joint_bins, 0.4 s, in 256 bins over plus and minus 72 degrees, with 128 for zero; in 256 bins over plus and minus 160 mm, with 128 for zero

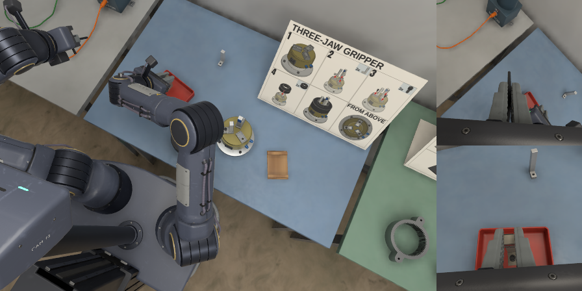R joints -38 55 25 92 -86 70 -66, 476 132 992, 69 -12 -71, -18 -98 0, 13. L joints -68 -28 -26 109 -61 87 78, 361 302 1235, 61 21 -77, 59 -76 27, 4. Torso joints 520. Base. Camera 120 -241 1915, 23 12 -96, 46 -89 0

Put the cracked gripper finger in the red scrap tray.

127 133 124 130 122 125 135 1 128 128 128 128 128 128 128 0 128 128 128 128
